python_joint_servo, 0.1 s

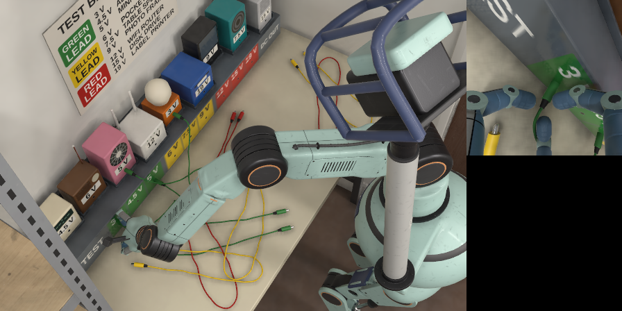R joints -46 61 74 101 -43 1, 564 408 32, 70 -15 -70, 16 -92 36, 24, tips 0 -19 133, 16 9 132, -19 11 132. Torso joints 287. Base. Camera -164 806 1541, 34 -41 -84, -83 -55 -7
arm.servo_j([-0.812, 1.070, 1.294, 1.755, -0.750, 0.023])
arm.gripper.move(0.024)
arm.move_thumb(0.000, -0.019, 0.133)
arm.move_index(0.016, 0.009, 0.132)
arm.move_middle(-0.019, 0.011, 0.132)
torso.move(0.287)
base.move(0.000, 0.000, 0.000)

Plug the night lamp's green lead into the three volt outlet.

arm.servo_j([-0.816, 1.060, 1.309, 1.753, -0.752, 0.030])
arm.move_index(0.016, 0.009, 0.133)
arm.move_middle(-0.019, 0.010, 0.133)
